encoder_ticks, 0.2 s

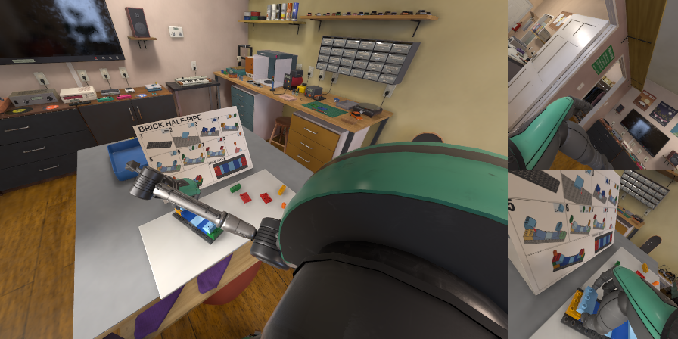R joints 28 15 -23 94 -17 -111 98, 520 -261 66, 18 2 -98, 9 -100 0, 27, tips 15 18 124, 16 74 125, 6 45 63, -10 43 56, -22 42 51. L joints -24 12 81 143 95 -53 50, 281 449 426, 84 -54 -2, -53 -82 -22, 96, tips 15 12 123, 21 -106 124, 4 -106 125, -13 -107 122, -28 -104 102. Torso joints 324. Base. Head -51 36. Camera 77 -68 553, 48 -63 -62, -78 -63 4
2367,2214,1790,3122,1853,787,3159,27,15,18,124,16,74,125,6,45,63,-10,43,56,-22,42,51,1781,2182,2964,3678,3128,1445,2620,96,15,12,123,21,-106,124,4,-106,125,-13,-107,122,-28,-104,102,324,0,0,2048,1467,2462

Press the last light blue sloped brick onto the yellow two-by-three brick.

2366,2210,1787,3121,1849,785,3164,12,16,38,120,18,55,121,6,45,63,-10,43,56,-21,41,51,1781,2182,2964,3678,3128,1445,2619,96,15,12,123,21,-106,124,4,-106,125,-13,-107,122,-28,-104,102,324,0,0,2048,1468,2462
